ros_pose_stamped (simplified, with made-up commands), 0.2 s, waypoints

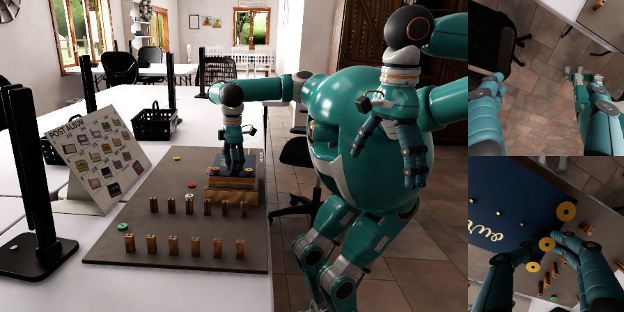R 446 -50 871, 0 1 -100, -10 99 1, 15, tips 0 -17 146, 12 15 146, -12 16 147. L 319 423 1053, 0 0 -100, 0 -100 0, 126, tips 0 75 145, 12 -74 147, -12 -74 147. Base. Camera 776 847 1275, -33 -88 -35, -94 35 1
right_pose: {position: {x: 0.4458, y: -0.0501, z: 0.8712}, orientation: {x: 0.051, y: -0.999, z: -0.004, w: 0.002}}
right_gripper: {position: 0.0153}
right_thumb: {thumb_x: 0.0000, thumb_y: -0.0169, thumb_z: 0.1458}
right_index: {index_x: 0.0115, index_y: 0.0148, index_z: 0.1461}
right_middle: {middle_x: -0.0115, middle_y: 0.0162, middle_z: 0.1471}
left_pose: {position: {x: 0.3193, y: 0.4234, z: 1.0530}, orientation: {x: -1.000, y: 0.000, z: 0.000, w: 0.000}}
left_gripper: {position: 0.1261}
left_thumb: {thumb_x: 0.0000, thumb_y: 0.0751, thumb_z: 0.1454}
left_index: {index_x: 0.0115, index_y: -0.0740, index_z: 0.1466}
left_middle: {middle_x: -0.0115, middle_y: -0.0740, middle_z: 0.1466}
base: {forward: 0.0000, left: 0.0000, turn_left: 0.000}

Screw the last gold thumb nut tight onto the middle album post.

right_pose: {position: {x: 0.4460, y: -0.0500, z: 0.8712}, orientation: {x: 0.073, y: -0.997, z: -0.003, w: 0.002}}
right_gripper: {position: 0.0007}
right_thumb: {thumb_x: 0.0000, thumb_y: -0.0139, thumb_z: 0.1447}
right_index: {index_x: 0.0115, index_y: 0.0128, index_z: 0.1451}
right_middle: {middle_x: -0.0115, middle_y: 0.0142, middle_z: 0.1461}
left_pose: {position: {x: 0.3194, y: 0.4235, z: 1.0530}, orientation: {x: -1.000, y: 0.000, z: 0.000, w: 0.000}}
base: {forward: -0.0001, left: -0.0001, turn_left: 0.000}
